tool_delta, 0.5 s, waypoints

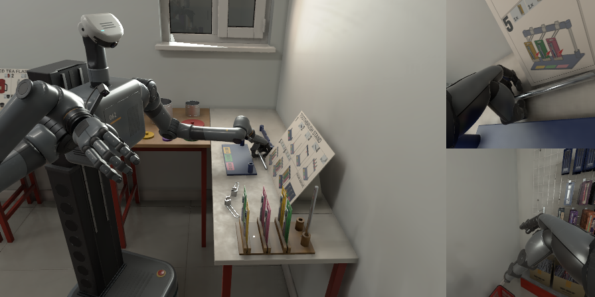R -181 331 561, 75 65 -11, 20 -39 -90, 96, tips 17 -13 122, 29 106 123, 6 107 125, -18 107 121. L 215 773 1383, 5 100 2, -90 5 -43, 8, tips 17 -29 107, 25 -64 109, 6 -44 75, -13 -41 66. Base. Camera 772, 1 47 88, 100 -3 0

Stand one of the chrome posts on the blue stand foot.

R499501499 L500500500500499499493t500496500i499505500m500500500r500500500 B500500499
